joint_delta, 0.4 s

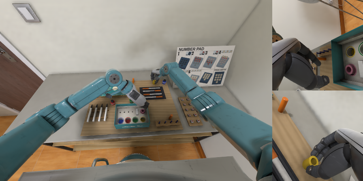R joints 55 13 -35 49 37 -52 -5, 662 -186 843, 0 0 -100, 94 34 0, 21, tips 16 26 125, 24 63 125, 7 62 126. L joints 53 17 -59 97 82 -72 -85, 401 -59 939, 30 -37 -88, 75 67 -2, 17, tips 15 -25 125, 15 -70 125, 6 -43 74. Torso joints 342. Base. Camera 132 -5 1392, 62 -4 -78, -6 -100 0

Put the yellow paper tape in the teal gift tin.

R500500500500500500500483t500511497i499495498m499494498 L500500500500500500500501t500500499i500500500m500500500
